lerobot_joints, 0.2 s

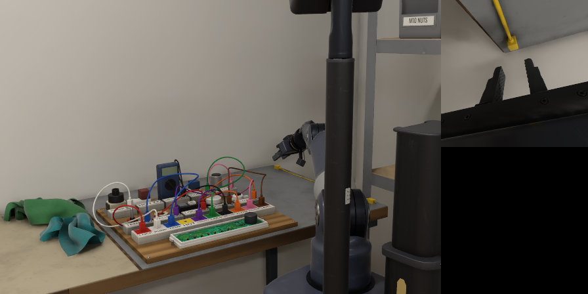R joints 40 78 14 41 46 126, 772 -450 51, 82 -6 -57, 7 100 -1, 34. Torso joints 424. Base. Camera -724 911 547, 79 -57 -22, -59 -81 -3
{"j1.pos": 39.6, "j2.pos": 77.9, "j3.pos": 14.3, "j4.pos": 41.3, "j5.pos": 46.1, "j6.pos": 126.3, "grip.pos": 31, "t1.pos": 424.2, "forward.pos": 0.0, "left.pos": 0.0, "turn_left.pos": 0.0}

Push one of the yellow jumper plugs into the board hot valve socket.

{"j1.pos": 39.5, "j2.pos": 77.7, "j3.pos": 15.3, "j4.pos": 42.0, "j5.pos": 45.4, "j6.pos": 125.4, "grip.pos": 31, "t1.pos": 424.3, "forward.pos": 0.0, "left.pos": 0.0, "turn_left.pos": 0.0}
